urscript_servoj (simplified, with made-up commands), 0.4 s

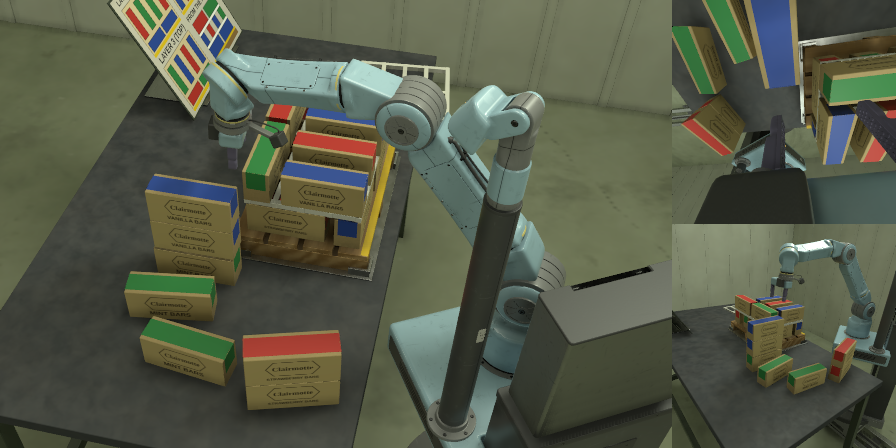R joints -50 34 0 67 -27 91 -42, 439 455 1050, 2 4 -100, 91 -42 0, 72. Torso joints 437. Base. Camera -735 663 2072, 66 -24 -71, -31 -95 3
servoj([-0.8734, 0.5883, 0.0019, 1.1708, -0.4649, 1.5914, -0.7382])
rq_move(0)
set_torso([0.437])
set_base([0.000, 0.000, 0.0000])

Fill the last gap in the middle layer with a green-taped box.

servoj([-1.0317, 0.7355, -0.0266, 0.9883, -0.4855, 1.6763, -0.6705])
set_base([0.000, 0.000, -0.0001])
